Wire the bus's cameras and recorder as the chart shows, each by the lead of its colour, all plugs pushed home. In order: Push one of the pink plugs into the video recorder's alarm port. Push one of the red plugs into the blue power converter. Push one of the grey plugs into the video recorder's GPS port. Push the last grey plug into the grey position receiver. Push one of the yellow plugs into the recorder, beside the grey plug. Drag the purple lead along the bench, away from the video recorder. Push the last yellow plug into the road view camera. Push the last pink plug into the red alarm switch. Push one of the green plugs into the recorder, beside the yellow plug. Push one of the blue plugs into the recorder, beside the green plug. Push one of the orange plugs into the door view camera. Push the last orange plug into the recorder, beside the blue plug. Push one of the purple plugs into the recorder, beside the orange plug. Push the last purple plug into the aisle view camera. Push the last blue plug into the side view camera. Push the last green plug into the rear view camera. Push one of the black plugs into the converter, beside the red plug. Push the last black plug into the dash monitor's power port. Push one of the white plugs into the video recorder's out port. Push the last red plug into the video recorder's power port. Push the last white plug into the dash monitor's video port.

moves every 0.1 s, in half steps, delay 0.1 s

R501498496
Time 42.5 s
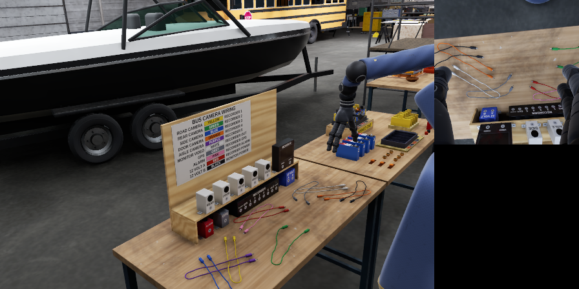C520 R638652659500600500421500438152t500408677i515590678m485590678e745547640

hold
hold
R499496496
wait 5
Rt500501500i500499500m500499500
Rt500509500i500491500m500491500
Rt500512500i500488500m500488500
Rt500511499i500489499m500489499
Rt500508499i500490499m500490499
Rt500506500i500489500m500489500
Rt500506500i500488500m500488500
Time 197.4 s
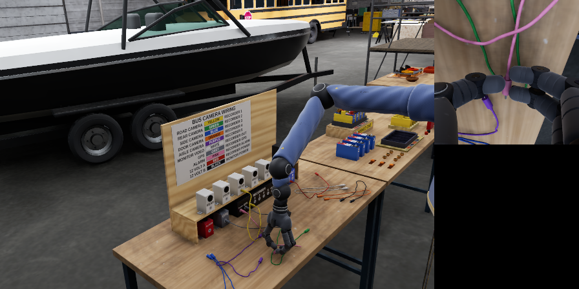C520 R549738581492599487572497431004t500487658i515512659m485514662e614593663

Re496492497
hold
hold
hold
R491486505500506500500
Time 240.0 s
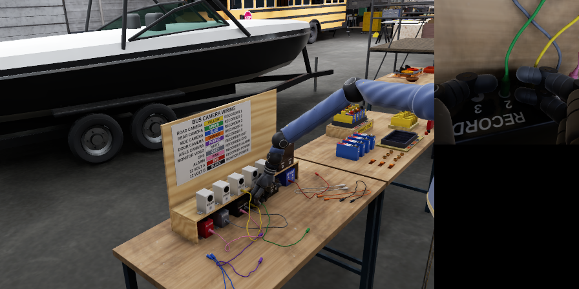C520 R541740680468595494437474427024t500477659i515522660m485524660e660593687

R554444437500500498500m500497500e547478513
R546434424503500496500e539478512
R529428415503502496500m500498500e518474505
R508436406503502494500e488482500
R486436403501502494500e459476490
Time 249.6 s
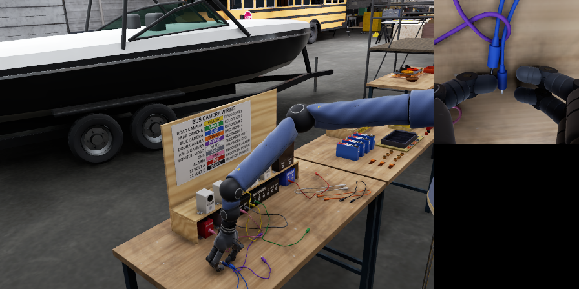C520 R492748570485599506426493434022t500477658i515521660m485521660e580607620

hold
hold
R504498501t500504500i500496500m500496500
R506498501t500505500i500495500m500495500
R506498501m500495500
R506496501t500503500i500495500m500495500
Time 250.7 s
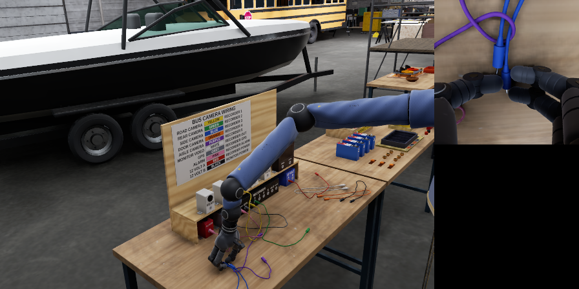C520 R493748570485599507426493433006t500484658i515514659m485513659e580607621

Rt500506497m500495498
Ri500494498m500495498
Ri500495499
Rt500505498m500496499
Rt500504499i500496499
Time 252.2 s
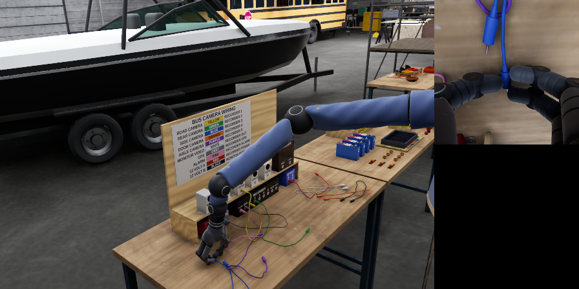C520 R478748579486599506426493433006t500484658i515513660m485512659e577608614

R495500503t500502499i500499499m500499500
Rt500503499i500498499m500498500
Rt500504499i500497499
Rm500498499
Rt500502499i500498499m500498499
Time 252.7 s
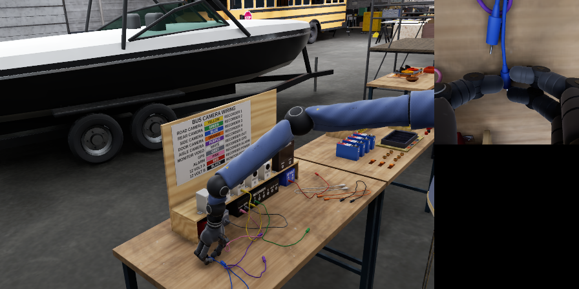C520 R478748580485599507426493433005t500485658i515513660m485511659e577608614

Rt500500499i500499500m500499500
Rt500499500i500501500m500501500
Rt500498500i500503500m500503500
Rt500496500i500504500m500504500
Rt500495500i500505500m500505500
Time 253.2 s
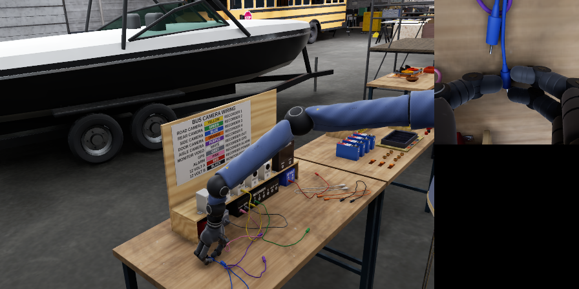C520 R478748580485599507426493433010t500482658i515515660m485514659e577608614

Rt500494500i500506500m500507500
Rt500497500
Rm500504501
Rm500502501
hold
hold
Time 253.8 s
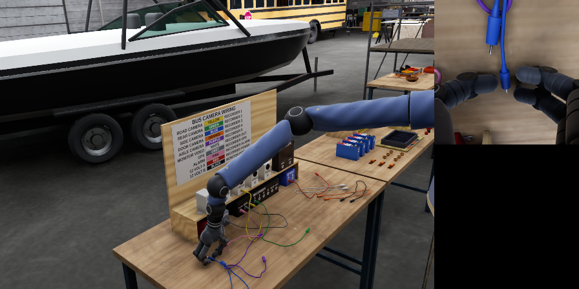C520 R478748580485599507426493433021t500477658i515521660m485521660e577608614

hold
R505496495
R507496491
R510496487
R512496488
R512498488
R509498491
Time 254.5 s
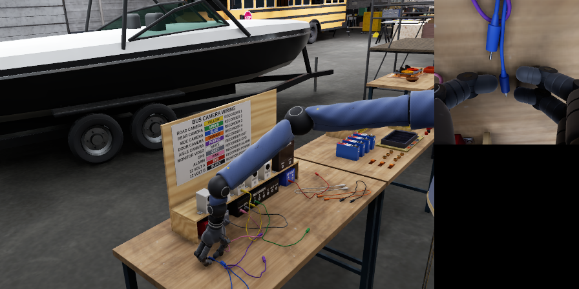C520 R479748578485599507426493433021t500477658i515521660m485521660e577608615

hold
hold
hold
R502494498t500505500i500495500m500495500
hold
Ri500495500m500495500
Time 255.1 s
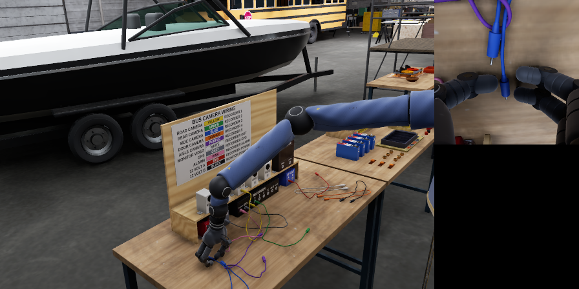C520 R480748577485599507426493433016t500480658i515519660m485519660e577608615

R502498498t500503501i500495500m500495500
Rt500503501
R502498498t500500501i500500501m500499500
Rt500503498i500497499m500497498
Rt500506495i500494497m500493496
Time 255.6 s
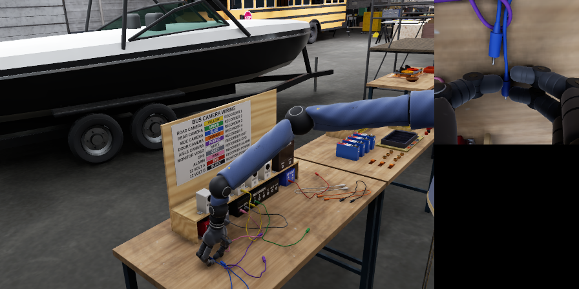C520 R480748578485599507426493433008t500483659i515514660m485514660e578608615

Rt500507495i500494496
Ri500495497m500493497
Rt500505498i500496499
Ri500497499m500494498
Ri500496499m500493498
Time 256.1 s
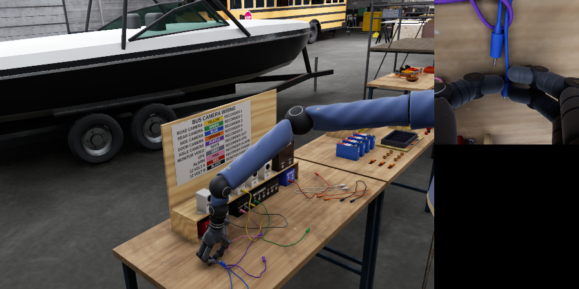C520 R480748578485599507426493433004t500485658i515510659m485513660e578608615

Rt500510494i500493496m500490495
Rt500511494i500492496m500489495
R502492498
R502484498t500512493m500488494
R500468498t500513493i500491496
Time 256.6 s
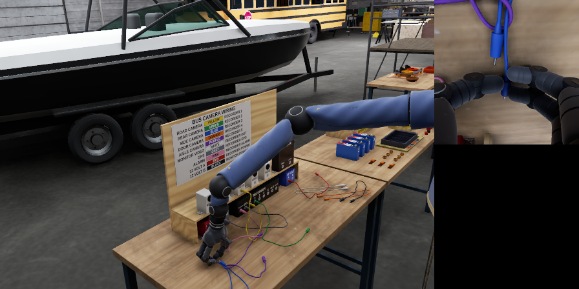C520 R480747578485599507426493433003t500485658i515509659m485513661e578607616

R502454498i500491495m500487493
R502450498t500514492i500490495e501470506
R503454496
R501470496
R503488496t500515491i500490494m500486493
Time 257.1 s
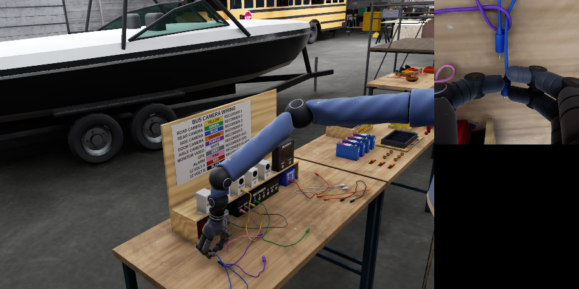C520 R480737578485599507426493433003t500486659i515509660m485512660e578600618

hold
R500496498
hold
hold
hold
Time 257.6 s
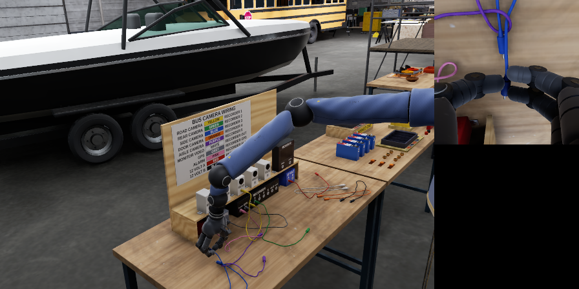C520 R480737578485599507426493433003t500486659i515509660m485512661e578600618

hold
hold
hold
hold
hold
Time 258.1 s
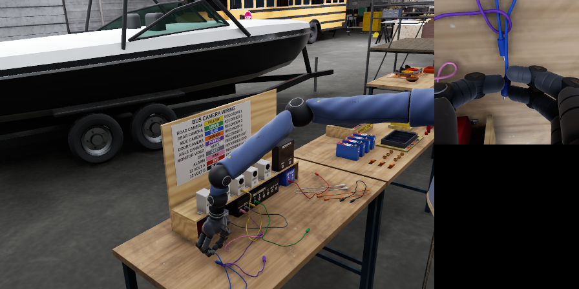C520 R480736578485599507426493433003t500486659i515509660m485513661e578600618

hold
hold
hold
hold
R502474498
R500448498500500502500
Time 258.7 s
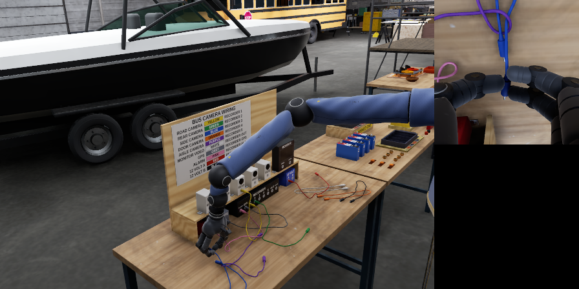C520 R480735578485599507426493433003t500486659i515509660m485513661e578599619

R498412498
R498394500498498502500e507442519
R494376499497498504500e507430521
R494374499497498504500e511434520
R494372499497498504500e513436520
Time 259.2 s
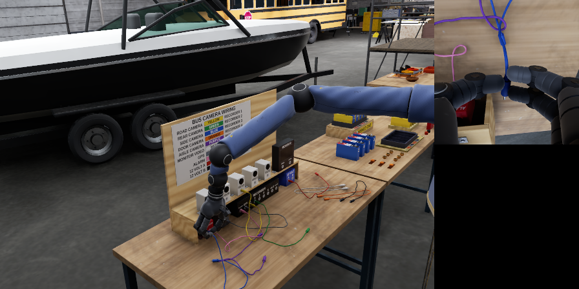C520 R479709578482598505427490433003t500486659i515509660m485513661e581583626

R492374499497498504500e514436516
R494374501497498504500e514438514
R494374499495498503500e514442512
R492370501495498503500e515442510
R494372499497498504500e517442509
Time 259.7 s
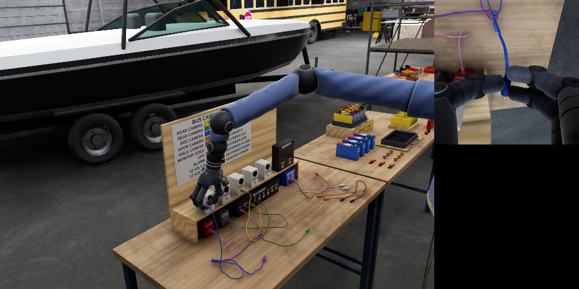C520 R476676579477597501429484432003t500486659i515509660m485513661e587565631

R494374499497498506500e515444506
R494374497497498506500e518442505
R494374499495498503500e516442500
R494372499495498503500
R494372499497498504500
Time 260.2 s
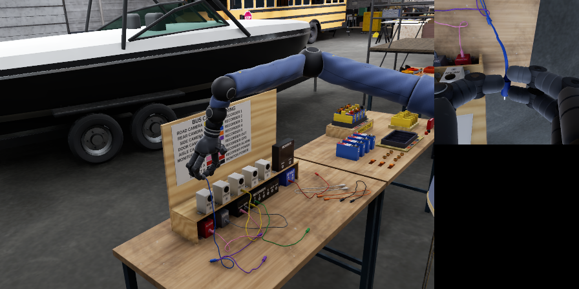C520 R474644579473596497431479431003t500486659i515509660m485513661e592549634

R496376499497500504500
R494374497497500504500e510446485
R496374499497498504500e509442481
R497376495e509444477
R498380498e511436469
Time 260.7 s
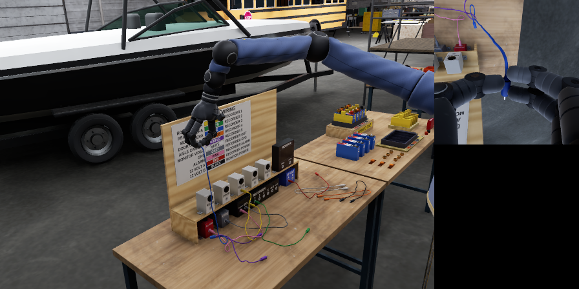C520 R472612580470595495432475431003t500486659i515509660m485513661e597534631

R499386496500500502500e516414458
R499396496e524400449
R501418496e521418455
R503444496e511454469
R502474498e500486486
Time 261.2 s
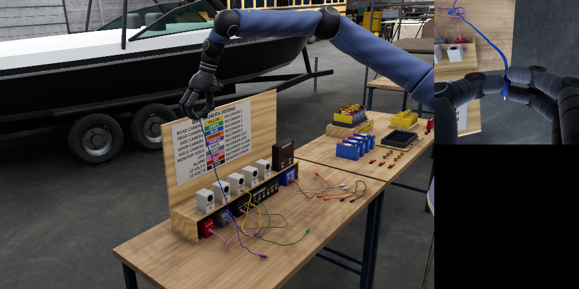C520 R472589579469595495433474431003t500486659i515509660m485513661e602513621

R500492500e495502493
hold
hold
hold
hold
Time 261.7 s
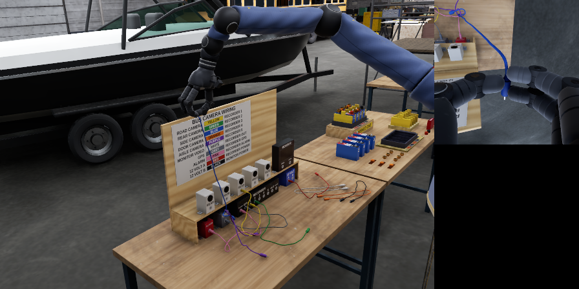C520 R472589580469595495433474431003t500486659i515509660m485513661e603512621

R505496493
R505496493
hold
hold
hold
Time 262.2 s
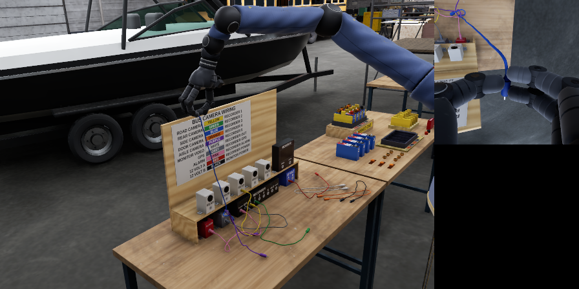C520 R472588579469595495433474431003t500486659i515509660m485513661e603512621

hold
R503496494
hold
hold
hold
